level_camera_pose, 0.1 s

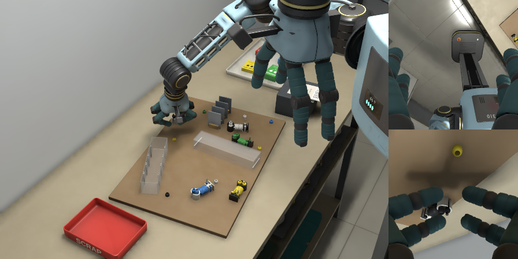R -65 989 1310, -6 96 29, -98 0 -21, 17, tips 18 -17 109, 19 16 109, -19 16 109, -19 -16 109. L 125 406 578, 0 100 0, -32 0 95, 112, tips 19 66 131, 19 -66 131, -19 -66 131, -19 66 131. Base. Camera 1040, 0 61 79, 100 0 0
R484747577494596529402500479017t500500500i500500500m500500500r500500500 L531602395500600500468500595112t500500500i500500500m500500500r500500500 B500500500

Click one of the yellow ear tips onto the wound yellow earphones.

R484751572496596529401500486018
